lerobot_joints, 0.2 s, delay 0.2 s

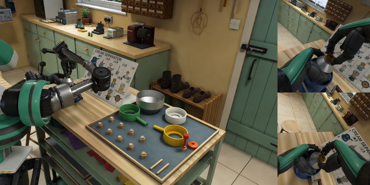R joints 110 56 -81 109 69 -85 58, 559 -203 171, -1 -1 -100, 99 -10 -1, 29, tips 17 25 124, 24 68 125, 7 69 125, -10 42 56, -22 42 51. L joints 59 8 -54 98 22 -52 97, 556 -201 117, 8 -89 -45, -100 -9 1, 62, tips 16 -9 124, 25 -86 126, 6 -87 125, -11 -43 56, -22 -42 51. Torso joints 193. Base. Camera -787 -567 738, 89 -6 -45, -4 -100 5
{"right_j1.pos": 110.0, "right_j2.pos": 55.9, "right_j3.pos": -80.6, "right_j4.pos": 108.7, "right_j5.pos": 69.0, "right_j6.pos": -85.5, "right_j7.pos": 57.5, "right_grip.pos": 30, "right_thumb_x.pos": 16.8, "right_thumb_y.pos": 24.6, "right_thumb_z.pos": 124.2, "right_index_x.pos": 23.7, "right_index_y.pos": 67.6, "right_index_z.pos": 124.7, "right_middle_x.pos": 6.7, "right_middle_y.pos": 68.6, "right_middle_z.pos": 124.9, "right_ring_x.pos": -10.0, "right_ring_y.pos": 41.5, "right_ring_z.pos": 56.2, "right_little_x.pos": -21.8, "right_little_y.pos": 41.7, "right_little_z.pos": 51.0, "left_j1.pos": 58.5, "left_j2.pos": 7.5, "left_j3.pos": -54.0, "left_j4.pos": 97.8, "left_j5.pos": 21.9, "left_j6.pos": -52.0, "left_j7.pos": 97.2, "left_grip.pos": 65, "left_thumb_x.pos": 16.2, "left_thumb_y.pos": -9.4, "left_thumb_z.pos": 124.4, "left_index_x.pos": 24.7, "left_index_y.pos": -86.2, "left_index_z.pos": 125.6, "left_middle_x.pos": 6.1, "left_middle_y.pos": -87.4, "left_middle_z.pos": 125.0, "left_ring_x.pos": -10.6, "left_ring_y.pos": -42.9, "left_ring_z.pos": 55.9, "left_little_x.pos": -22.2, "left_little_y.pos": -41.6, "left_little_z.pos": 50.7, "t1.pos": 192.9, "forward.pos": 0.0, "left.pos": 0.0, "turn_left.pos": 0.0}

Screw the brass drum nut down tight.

{"right_j1.pos": 103.2, "right_j2.pos": 58.9, "right_j3.pos": -73.8, "right_j4.pos": 96.5, "right_j5.pos": 99.7, "right_j6.pos": -71.9, "right_j7.pos": -9.6, "right_grip.pos": 30, "right_thumb_x.pos": 15.7, "right_thumb_y.pos": 24.1, "right_thumb_z.pos": 123.8, "right_index_x.pos": 23.6, "right_index_y.pos": 67.8, "right_index_z.pos": 124.7, "right_middle_x.pos": 6.8, "right_middle_y.pos": 68.9, "right_middle_z.pos": 124.9, "right_ring_x.pos": -10.0, "right_ring_y.pos": 40.5, "right_ring_z.pos": 59.2, "right_little_x.pos": -21.3, "right_little_y.pos": 41.5, "right_little_z.pos": 51.2, "left_j1.pos": 58.3, "left_j2.pos": 7.5, "left_j3.pos": -54.1, "left_j4.pos": 97.6, "left_j5.pos": 21.9, "left_j6.pos": -51.7, "left_j7.pos": 97.2, "left_grip.pos": 49, "left_thumb_x.pos": 14.5, "left_thumb_y.pos": -33.7, "left_thumb_z.pos": 120.5, "left_index_x.pos": 22.8, "left_index_y.pos": -73.7, "left_index_z.pos": 124.3, "left_middle_x.pos": 6.1, "left_middle_y.pos": -74.7, "left_middle_z.pos": 123.1, "left_ring_x.pos": -10.3, "left_ring_y.pos": -42.8, "left_ring_z.pos": 55.7, "left_little_x.pos": -21.8, "left_little_y.pos": -41.7, "left_little_z.pos": 50.6, "t1.pos": 193.7, "forward.pos": 0.0, "left.pos": 0.0, "turn_left.pos": 0.0}
